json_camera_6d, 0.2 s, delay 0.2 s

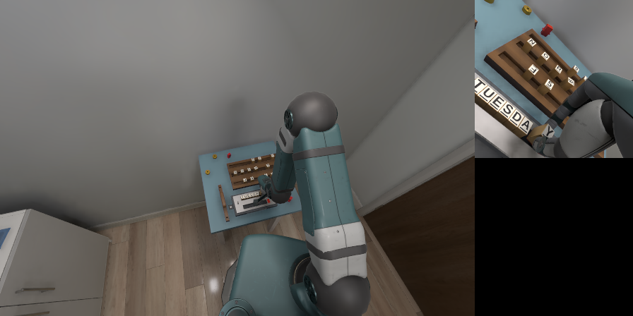R 120 156 910, 4 57 82, -21 -80 57, 6, tips 18 31 124, 16 58 125, 6 45 62. Base. Head 14 56. Camera 899, 0 -56 -83
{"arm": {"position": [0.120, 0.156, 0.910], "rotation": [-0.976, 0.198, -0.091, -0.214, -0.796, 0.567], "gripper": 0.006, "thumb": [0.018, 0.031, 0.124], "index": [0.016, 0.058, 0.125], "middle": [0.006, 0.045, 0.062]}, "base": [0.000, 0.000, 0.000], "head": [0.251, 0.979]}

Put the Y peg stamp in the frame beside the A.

{"arm": {"position": [0.119, 0.166, 0.923], "rotation": [-0.978, 0.186, -0.093, -0.206, -0.798, 0.566], "gripper": 0.000, "thumb": [0.019, 0.044, 0.120], "index": [0.018, 0.045, 0.121], "middle": [0.006, 0.045, 0.062]}, "base": [0.000, 0.000, 0.000], "head": [0.252, 0.979]}
